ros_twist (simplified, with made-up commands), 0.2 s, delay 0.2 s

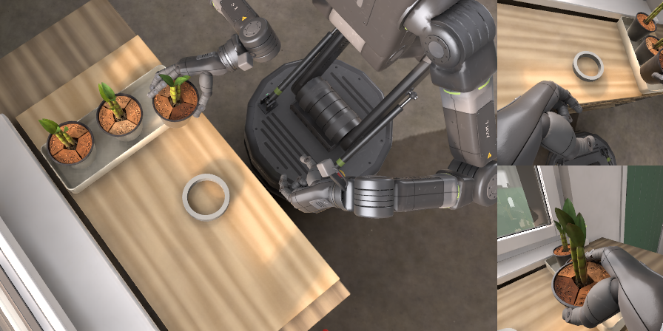R 447 -72 146, 72 28 -64, 54 -80 26, 88, tips 16 8 125, 22 113 121, 4 109 124, -12 105 122, -28 96 107. L 346 196 145, -30 -74 -61, -89 -1 46, 26, tips 15 -18 124, 15 -76 126, 7 -43 74, -10 -41 67, -21 -39 59. Base. Camera 617 386 1239, -18 -23 -96, -78 62 0

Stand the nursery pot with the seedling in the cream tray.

right_twist: {linear: {x: 0.025, y: -0.114, z: -0.007}, angular: {x: 0.13, y: 0.14, z: -0.12}}
right_gripper: {position: 0.073}
right_thumb: {thumb_x: 0.000, thumb_y: 0.000, thumb_z: 0.000}
right_index: {index_x: 0.000, index_y: 0.000, index_z: 0.000}
right_middle: {middle_x: 0.000, middle_y: 0.000, middle_z: 0.000}
right_ring: {ring_x: 0.000, ring_y: 0.000, ring_z: 0.000}
right_little: {little_x: 0.000, little_y: 0.000, little_z: 0.000}
left_twist: {linear: {x: 0.000, y: 0.000, z: 0.000}, angular: {x: 0.00, y: 0.00, z: 0.00}}
left_gripper: {position: 0.027}
left_thumb: {thumb_x: 0.000, thumb_y: 0.000, thumb_z: 0.000}
left_index: {index_x: 0.000, index_y: 0.000, index_z: 0.000}
left_middle: {middle_x: 0.000, middle_y: 0.000, middle_z: 0.000}
left_ring: {ring_x: 0.000, ring_y: 0.000, ring_z: 0.000}
left_little: {little_x: 0.000, little_y: 0.000, little_z: 0.000}
cmd_vel: {linear: {x: 0.000, y: 0.000}, angular: {z: 0.00}}
